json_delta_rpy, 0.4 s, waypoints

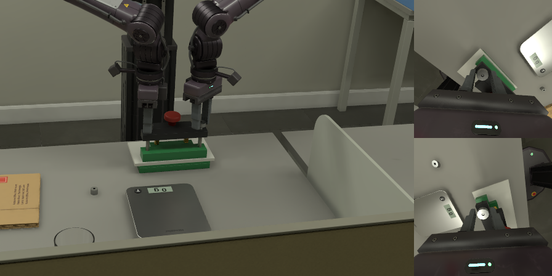R 409 -100 129, 0 0 -100, -97 24 0, 33. L 409 39 130, 0 0 -100, 66 -75 0, 33. Base. Camera 1963 -413 917, -85 26 -46, 26 96 7

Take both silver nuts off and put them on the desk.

{"right": {"position": {"x": 0.3, "y": 0.4, "z": 0.5}, "rotation": {"roll": -0.4, "pitch": 0.0, "yaw": -54.2}}, "left": {"position": {"x": 0.1, "y": 1.0, "z": 0.7}, "rotation": {"roll": 0.0, "pitch": 0.1, "yaw": -54.7}}, "base": {"forward": 0.0, "left": -0.1, "turn_left": 0.0}}
